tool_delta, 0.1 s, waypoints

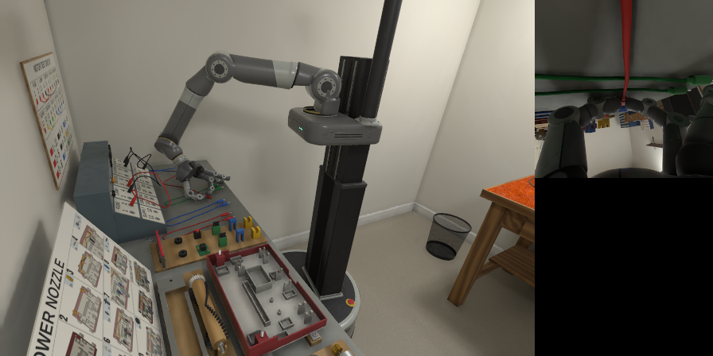R -221 600 1062, 64 72 -27, 55 -17 82, 5, tips 0 -16 158, 30 124 157, 0 12 161, -30 121 160. Base. Camera 609, 3 43 90, 100 -6 0

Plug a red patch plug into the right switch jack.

R502504503499501501495t500502499i500493506m500495496r500497502 B500500500
